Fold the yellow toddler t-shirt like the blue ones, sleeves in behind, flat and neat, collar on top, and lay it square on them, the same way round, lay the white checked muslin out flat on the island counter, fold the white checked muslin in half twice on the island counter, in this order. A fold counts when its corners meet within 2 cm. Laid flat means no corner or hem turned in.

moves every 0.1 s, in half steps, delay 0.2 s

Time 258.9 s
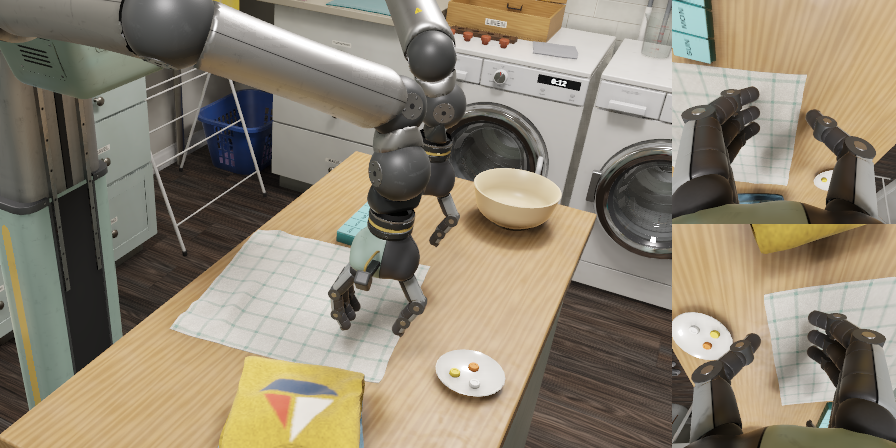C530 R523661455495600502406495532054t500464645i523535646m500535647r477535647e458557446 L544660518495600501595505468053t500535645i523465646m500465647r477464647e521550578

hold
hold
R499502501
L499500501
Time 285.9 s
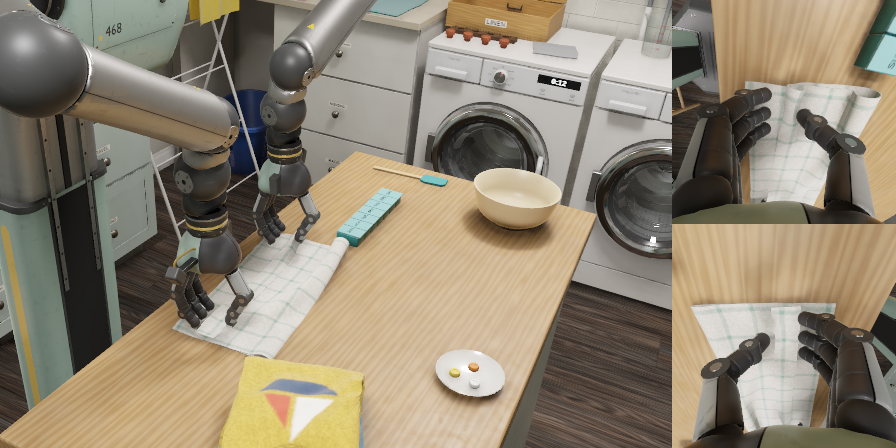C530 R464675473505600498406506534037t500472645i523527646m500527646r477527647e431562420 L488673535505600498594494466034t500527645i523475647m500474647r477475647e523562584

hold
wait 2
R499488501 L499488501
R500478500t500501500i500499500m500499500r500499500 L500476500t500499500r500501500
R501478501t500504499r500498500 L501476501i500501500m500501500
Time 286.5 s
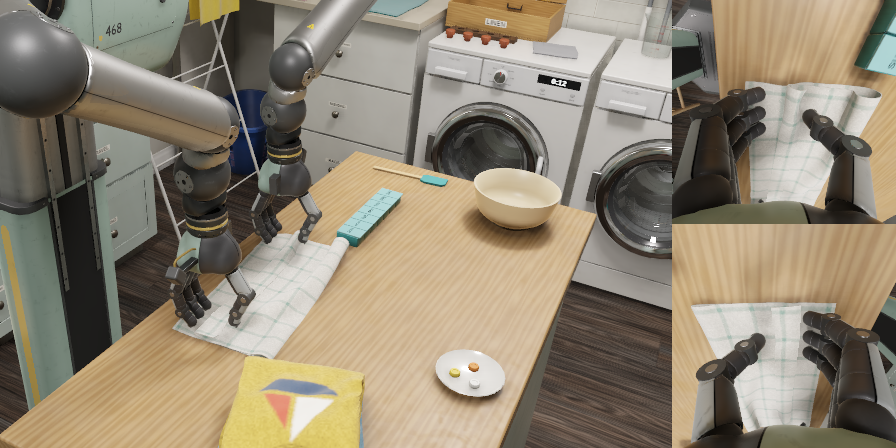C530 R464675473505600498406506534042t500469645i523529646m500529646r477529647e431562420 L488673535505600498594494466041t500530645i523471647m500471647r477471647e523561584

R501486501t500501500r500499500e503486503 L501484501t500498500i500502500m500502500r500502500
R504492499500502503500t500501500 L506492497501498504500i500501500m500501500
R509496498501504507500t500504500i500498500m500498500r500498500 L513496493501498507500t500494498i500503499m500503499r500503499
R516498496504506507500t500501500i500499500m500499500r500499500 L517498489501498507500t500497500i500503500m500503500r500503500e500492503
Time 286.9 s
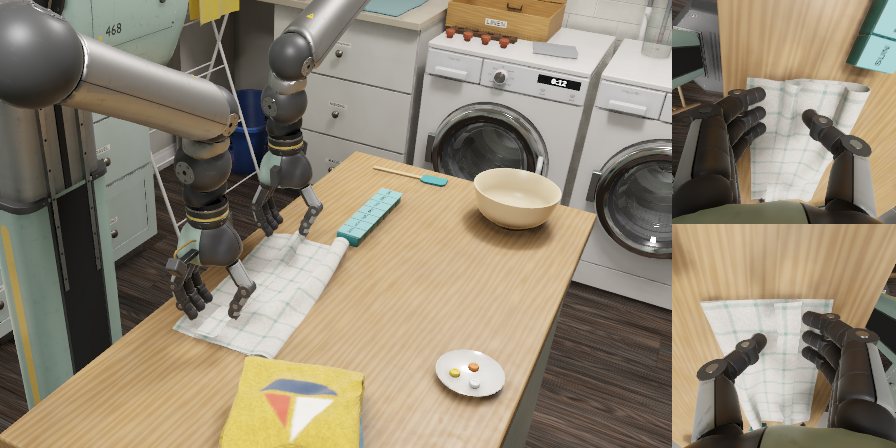C530 R465671472505600498406506534040t500471645i523528646m500528646r477528647e431559420 L489669534505600498594495467039t500529645i523472647m500472647r477473647e523559586

R519498497503504506500t500504500i500496500m500496500r500496500 L522500488503496506500t500498500i500501500m500501500r500501500e500496500
R517500495503504506500i500496500m500495500r500495500 L523500487503496506500t500496500i500502500m500502500r500503500e500500500
R516500496501504507500t500504500i500496500r500495500 L520502487501496507500t500498500i500502500m500502500
R513500496501504507500t500504500i500496500m500495500r500496500 L517500489501496507500t500496500i500504500m500504500r500505500
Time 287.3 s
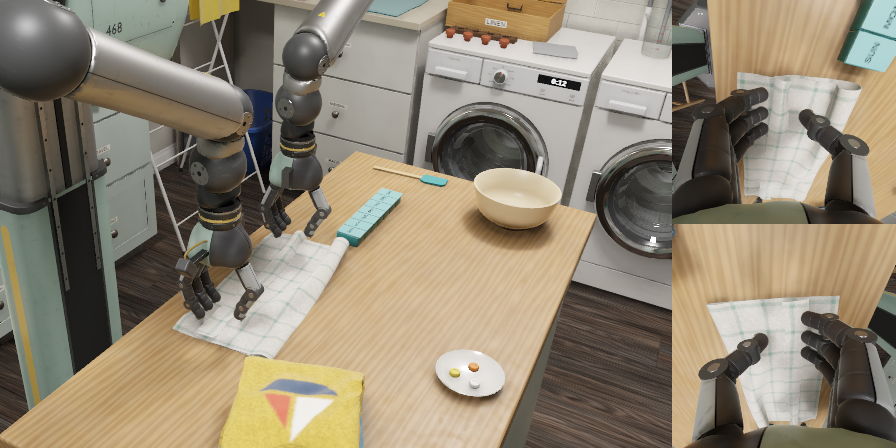C530 R469671471500600500407500537034t500474645i523526646m500526646r477525647e433558421 L493669532500600500595500469034t500526645i523474646m500475646r477475647e523558586

R507502499503504506500t500501500i500499500m500499500r500499500 L512502495501496507500i500504500m500504500
R503504500503504503500t500504499i500498500m500498500r500498500 L506504497501498504500t500499500i500501500m500501500r500501500
R501506501501502501500t500501500i500498500 L501508499t500496499i500502500m500502500r500502499
R499510501t500502500i500499500 L496512501501500501500t500499500r500501500
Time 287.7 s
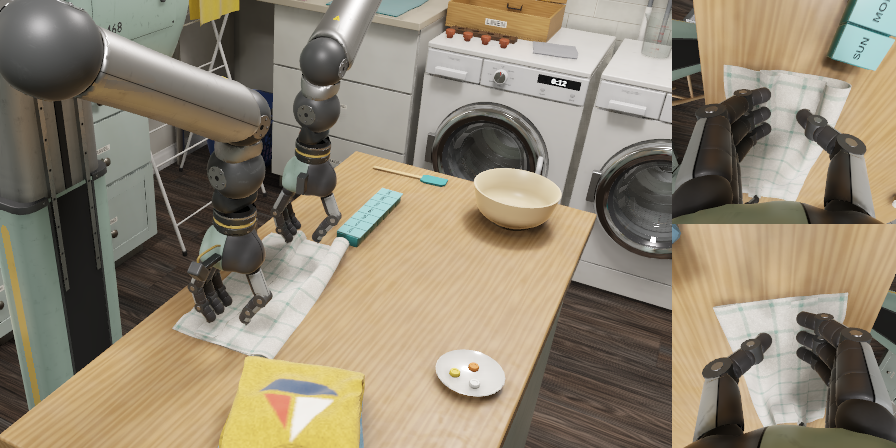C530 R471672470495600502409495540027t500477645i523522646m500521646r477521646e435559422 L497670529494600501596506472026t500522644i523478646m500478646r477479647e524559587

R499514501t500500501 L497516503t500498500i500501500m500501500r500501500
R499514501t500501500m500499500r500499500 L500518503t500501500
R499514501t500499500i500499500r500500501 L500516503t500499500
R499512501500500503500r500501500 L499512501500500503500t500501500i500501500
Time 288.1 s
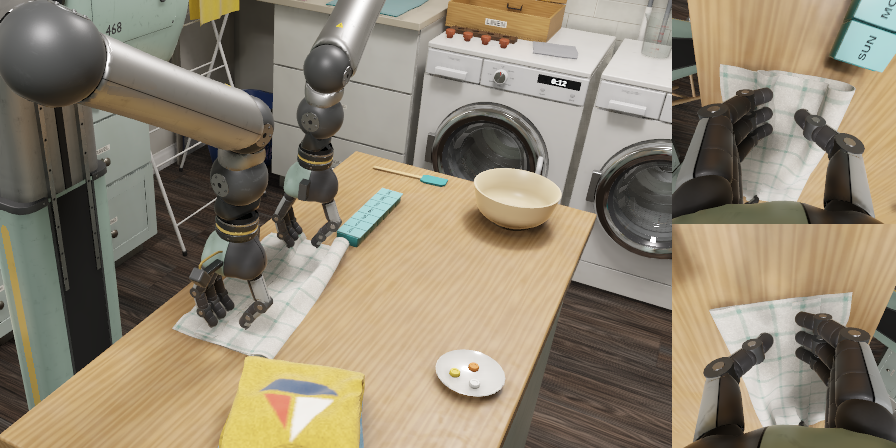C530 R471674470495600503409494541024t500479645i523521646m500520646r477520646e435561423 L497673529493600502596507472024t500521644i523479646m500479646r477480646e524561586

R499508501 L499508501
L499506501
R499500501t500498500i500502500m500502500r500502500 Lt500502500i500498500m500499500r500498500
hold
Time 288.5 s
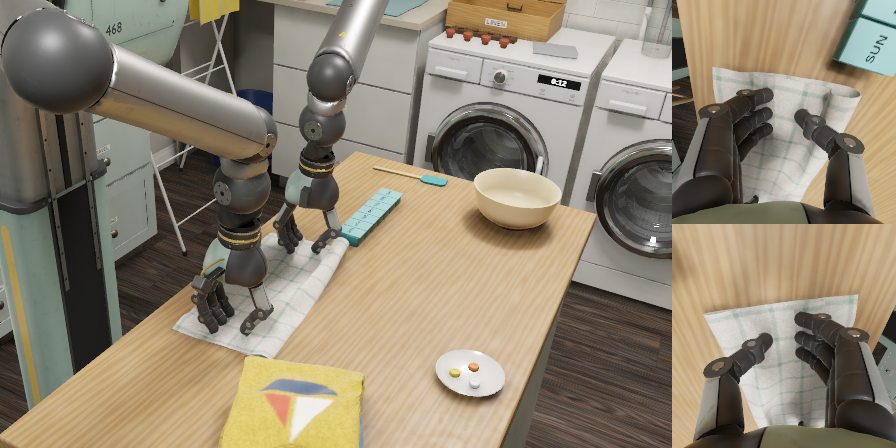C530 R471677470493600503409493541024t500478645i523520646m500520646r477520647e436562423 L497676529492600502596508472024t500521644i523480646m500479646r477480646e524563586

R497500503500500497500t500498500m500503500r500502500 Lt500503501i500497500m500498500r500497500
Rt500497500i500503500m500503500r500502500 L497498503500500497500t500504501i500497500m500497500r500497500
R496498501t500498500 Lt500505501
Rt500497500i500504500m500504500r500503500 L496500501t500507500i500497500m500497500r500497500
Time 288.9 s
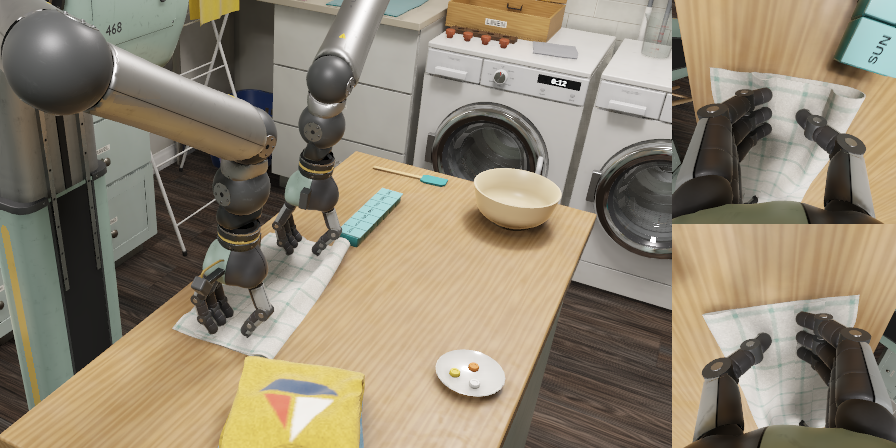C530 R471677471494600503409494541028t500476645i523522646m500522646r477522647e436563423 L497676529492600502596508472027t500523644i523478646m500478646r477478646e524563586

R496498504499500499500t500498500i500502500m500502500r500502500 L496500501t500504500r500498500
R496498504t500496500i500504500m500504500r500504500 L494500503499500499500t500506500i500496500m500495500r500496500
R493498504t500498500i500501500m500501500r500502500 L494500503m500495501r500498500
R493498504t500496500i500504500m500504500r500505500 L493500504t500507501i500495501m500492501r500496500
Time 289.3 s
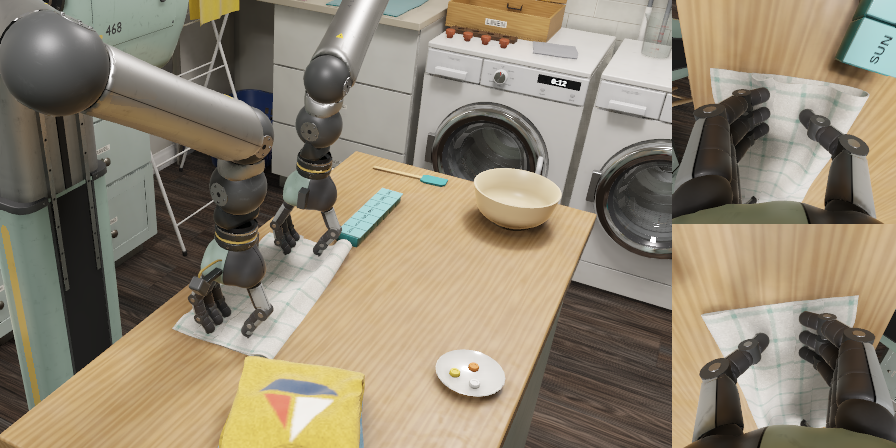C530 R471677471495600502409495541035t500473645i523525646m500525646r477525647e436563423 L496676529493600502596507472033t500527645i523475646m500477646r477475646e523563585

R493498504499500499500t500498500i500501500m500502500r500502500 L493498504r500498500
R493500504t500495500i500505500m500505500r500504500 L493500504499500499500t500508501i500493501m500490501r500496501
R493500504t500498500i500502500m500501500r500501500 L493500504t500503500i500496500m500495500r500498500
R491498505t500496500i500504500m500504500r500504500 L490498504t500502500i500497500m500494500r500496500
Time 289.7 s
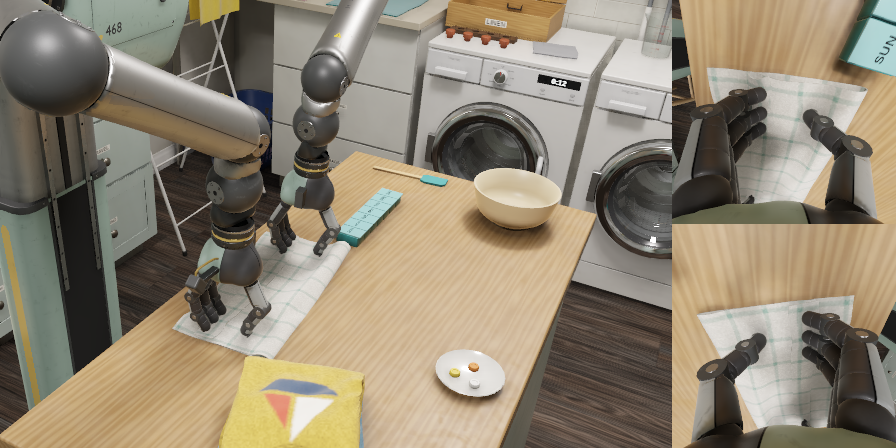C530 R469677471496600502409495541041t500470645i523528646m500529647r477529647e435563423 L495676530494600502596506472045t500533645i523471647m500470647r477472646e524563586

R491498505t500496500i500504500m500504500r500504500 L491500502500500497500m500494500
R494498503500500497500 L494500503i500498500
hold
R499498501500500500500 Li500499500
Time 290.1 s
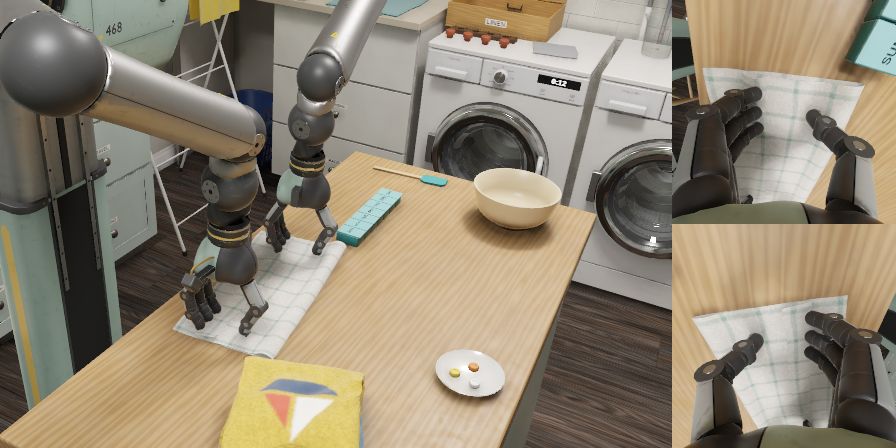C530 R468677472496600502409496541049t500466645i523533646m500533647r477533647e435563422 L494676530495600501596505472051t500534645i523468647m500466646r477468647e523564585

Lt500502500
Lt500502499m500498501
Rt500498500i500502500m500502500r500502500 L499496501t500503499m500497501r500499500
R501488501500498500500t500496500i500504500m500504500r500504500 L499488501500498503500m500498501
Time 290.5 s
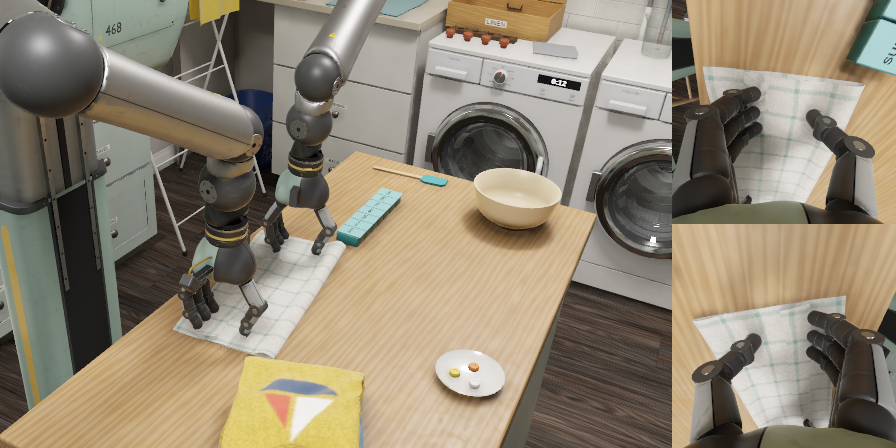C530 R468677472496600502409496541052t500465645i523534646m500534647r477534647e435563422 L494676530496600501596505472052t500535645i523467647m500465646r477467647e523564585

R506476500500496503500t500498500i500501500m500501500r500502500 L500478503500496503500t500504500i500498500m500497501r500498500
R508476500500496503500t500496500i500504500m500504500r500504500 L500478503500494503500t500501500m500500499
R508482500500496503500t500499500i500501500m500501500r500501500 L500484503500494503500t500499501i500502500m500502500r500502500
R507490499t500499500 L503490503501498501500t500499501i500501500m500501500r500501500
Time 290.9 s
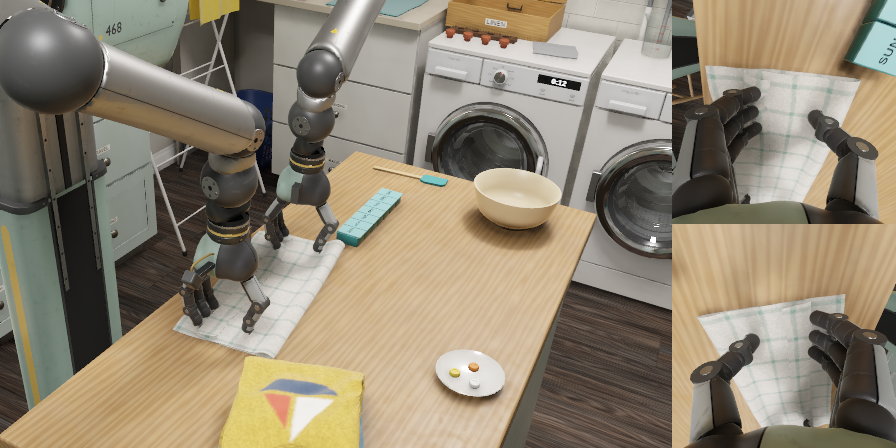C530 R469674472495600502408495539056t500463645i523536646m500536646r477536647e435561423 L494673530494600501596506474057t500537644i523466647m500463647r477466647e524562587

R509496498501498501500t500502500i500498500m500498500r500498500 L504496502501500501500t500496500i500502500m500502500r500502500
R510498496503498503500t500504500i500495500m500495500r500495500 L506500500501502501500t500499500i500502500
R511500498i500498500m500498500r500498500 L506500500500502503500t500496500i500505500m500505500r500505500
R511500498500500503500t500501500r500499500 L507498499t500495500i500505500m500505500r500505500
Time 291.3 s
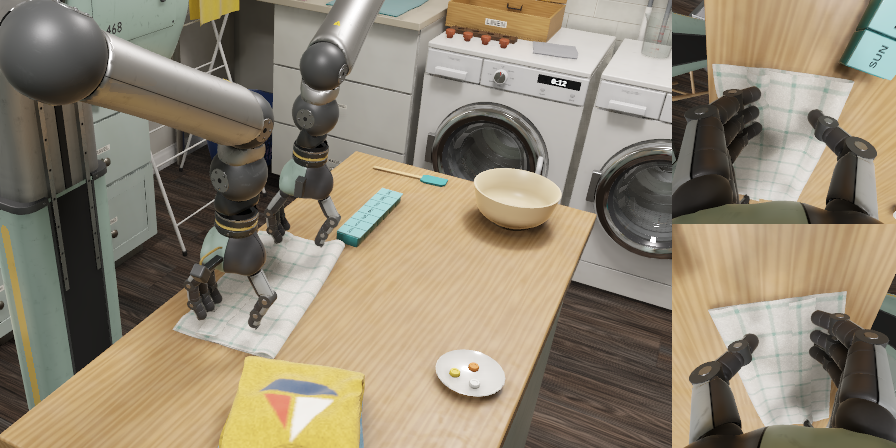C530 R471672471493600503407493537057t500462645i523537646m500537647r477537647e436560423 L495671530492600502597508475053t500536645i523467647m500465647r477467647e524561587

R510498496t500503500i500497500m500497500r500497500 L508498500501502501500t500494500i500506500m500506500r500505500
R510498496501498501500t500506500i500493500m500493500r500493500 L508500500501502501500t500495500i500506500m500506500r500505500
R507500499501498501500t500510500i500490500m500490500r500490500 L507500499t500494500i500506500m500507500r500505500
R504500499t500512500i500489500m500489500r500489500 L504500499t500495500i500506500m500506500r500505500
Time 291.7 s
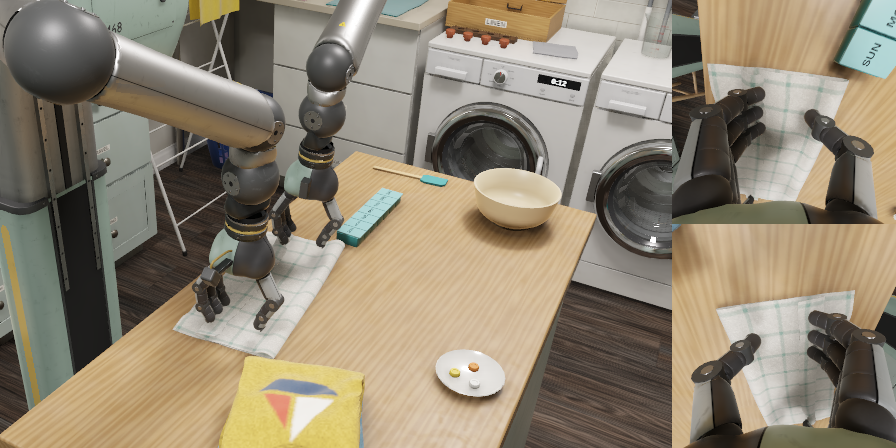C530 R474673470492600503407491536051t500465645i523533646m500533647r477533647e437560424 L497671530491600503596510474043t500531645i523473647m500470647r477472647e524561588

R501500499500500503500t500502500i500499500m500499500r500499500 L503500500500502503500t500495500i500505500m500506500r500505500
R500504500t500504499i500498500m500498500r500497500 L499504501t500495500m500506500r500505500
R499508501499500499500t500501500i500499500m500498500 L499508501499500499500t500495500r500503500
R499512501t500505500i500495500m500495500r500494500 L499514501499500496500t500496499i500503499m500502499
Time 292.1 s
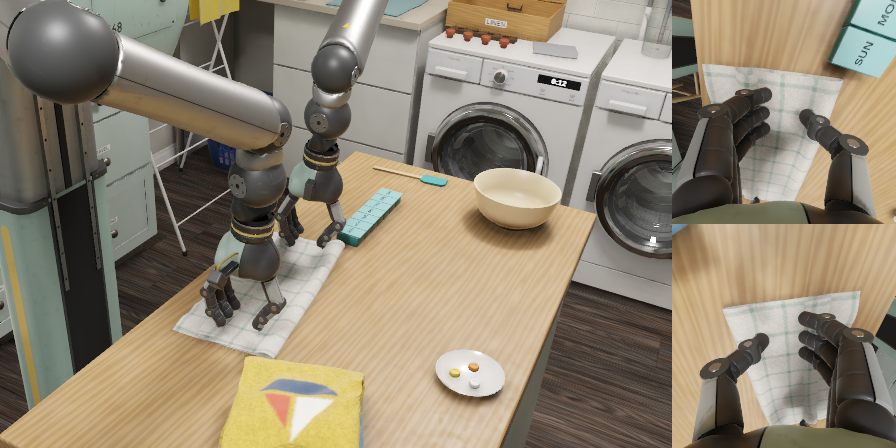C530 R475673469490599504407489536034t500474645i523525647m500525647r477525647e438560425 L498672530489599503596511473030t500525645i523479647m500478647r477478647e524561588

R499516501500500497500i500495500m500495500 L497516503t500499500i500501500m500501500
R499516501500500497500t500501500i500499500m500499500r500499500 L497516500500500497500t500499500e501504489
R499510501t500504499i500498499m500497499r500497499 L497512500
R499506501t500501500i500499500m500499500r500499500 L499506501t500499500
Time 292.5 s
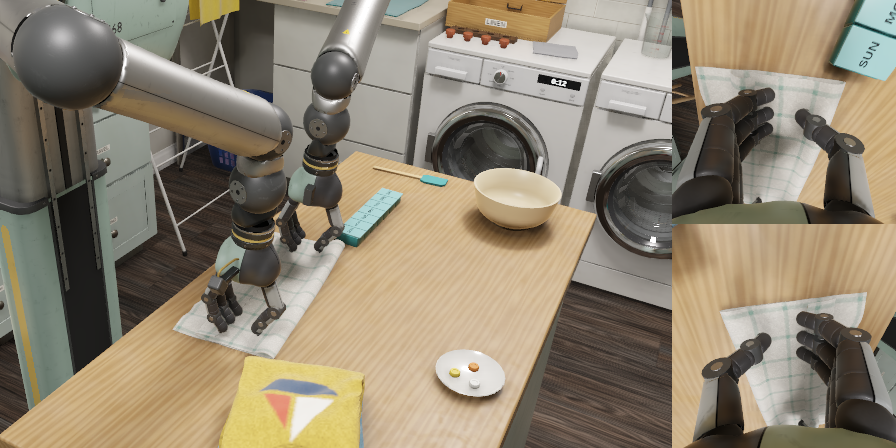C530 R475676469491600503407491536026t500478645i523521647m500521647r477520647e438563425 L498675530491600503596509473023t500522645i523481647m500481647r477481647e524563586

Rt500502500m500499500r500498500 L497506503t500502501i500498500m500498500r500498500
Rt500501500r500500499
R496502501t500498500i500501500m500502500r500502500 Lt500503501
Rt500496500i500503500m500504500r500505500 Lt500506501i500497500m500497500r500497500
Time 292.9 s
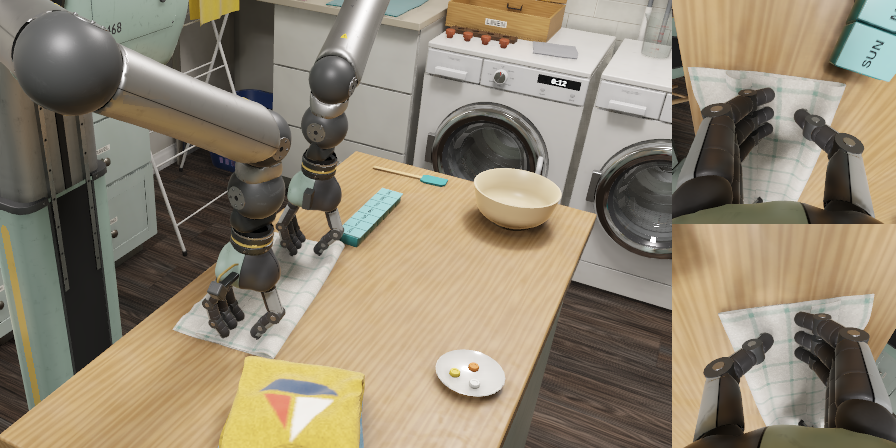C530 R475677469492600503407491536023t500479644i523520646m500519646r477518646e438563425 L498676529492600502596508473023t500521644i523480647m500480647r477479647e524563586

R496502501499500499500t500497500i500502500m500502500r500503500 Lt500505501i500499500m500499500r500499500
Rt500493501i500504500m500504500r500505500 L496504504500500500500t500509501i500496500m500496500r500496500
R496500501t500494501i500502500m500502500r500502500 L494504503t500508502i500499500m500499500r500499500
R496500501500500500500t500491501i500505500m500505500r500505500 L494504503500500500500t500511502i500496500m500496500r500496500
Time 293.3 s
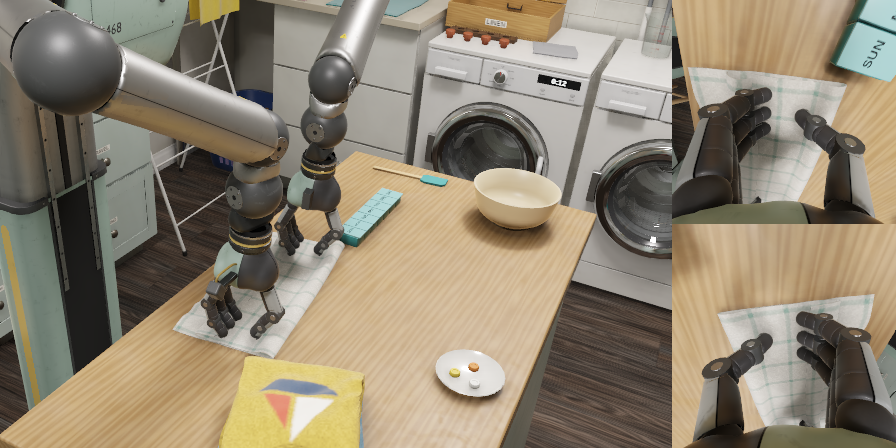C530 R475678470493600503407492536028t500477644i523523646m500523646r477522646e438563425 L498676530493600502596508473027t500522644i523478647m500477647r477477647e524563586

R496502501t500493501i500502500m500502500r500502500 Lt500509502i500498500m500499500r500499500
R496502501t500490501i500505500m500504500r500505500 L497504503500500500500t500513502i500495500m500496500r500496500
R496502501499500499500i500502500m500502500r500502500e501496499 L496506504t500510502i500499500m500499500r500499500
R494502503t500489501i500505500m500505500r500505500e501494499 L496506504500500500500t500513501i500496500m500496500r500496500
